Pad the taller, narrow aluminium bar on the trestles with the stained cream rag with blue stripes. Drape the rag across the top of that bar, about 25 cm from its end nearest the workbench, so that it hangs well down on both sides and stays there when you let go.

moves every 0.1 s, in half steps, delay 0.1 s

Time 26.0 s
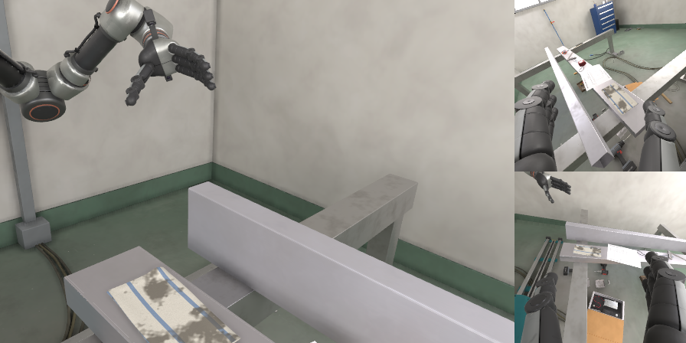C522 R393520297573541555567473431126t500425645i523574647m500574647r477574647e293554257 L461536441534537413408533478126t500576645i523426647m500426647r477426647e369559502

hold
Li500498499r500498499
Li500490495r500490495
Li500486493r500486493
Li500480489r500480489
Li500485491r500485491
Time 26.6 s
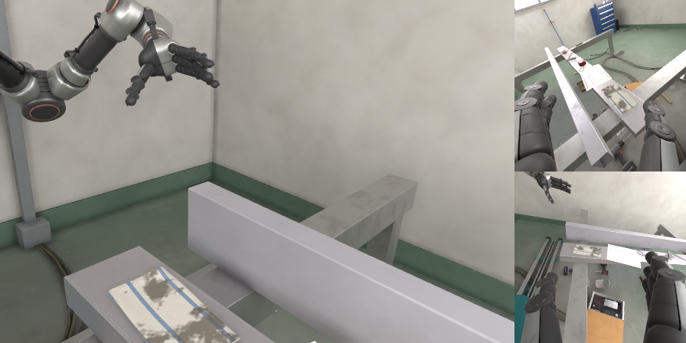C522 R393520297573541555567473431126t500425645i523574647m500574647r477574647e293554257 L461536441534537413408533478126t500576645i523415641m500426647r477415641e369559502

Li500487491r500487491
Li500491493r500491493
hold
Lt500499500m500501500
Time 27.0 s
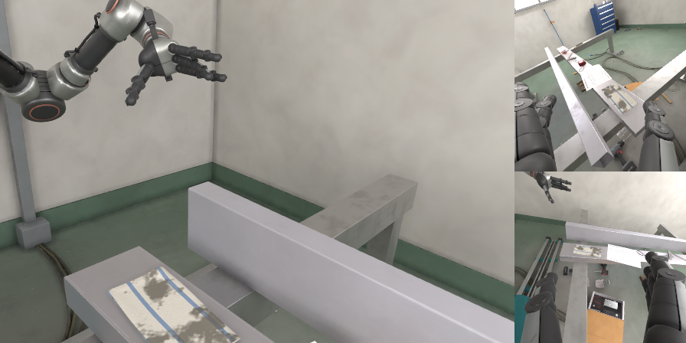C522 R393520297573541555567473431126t500425645i523574647m500574647r477574647e293554257 L461536441534537413408533478126t500576645i523399631m500426647r477399631e369559502

L499512491502496503500t500494500m500506500
L494532477506492508500t500488500m500512500
L491550465506486513500t500489500m500512500
L490564456510482518500t500490500m500511500
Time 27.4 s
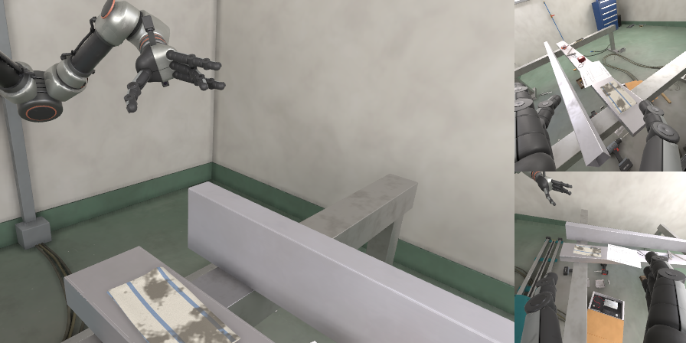C522 R393520297573541555567473431126t500425645i523574647m500574647r477574647e293554257 L461541438536540416408530475114t500567646i523398630m500435647r477398630e367560502

L487574449512480521500t500493500m500511500
L487578446512478521500t500494500m500511500
L486580444512476521500t500494499m500511499
L486580444512476521500t500493499m500511500
